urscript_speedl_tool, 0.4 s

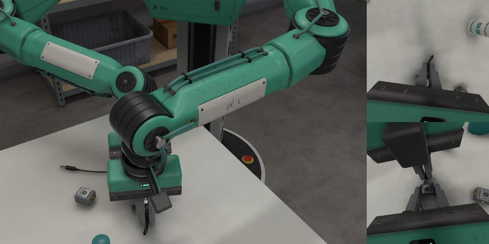R -63 563 496, 12 64 -76, -99 1 -15, 32. L -57 559 453, -2 100 4, -99 -1 -14, 6. Camera 583, 1 62 79, 100 -1 0

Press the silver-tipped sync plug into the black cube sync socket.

speedl(in_tool([0.000, 0.000, 0.000, 0.00, 0.00, 0.00]), a=5) # right
rq_move(205) # right
speedl(in_tool([-0.013, -0.002, 0.003, 0.00, 0.00, 0.00]), a=5) # left
rq_move(254) # left
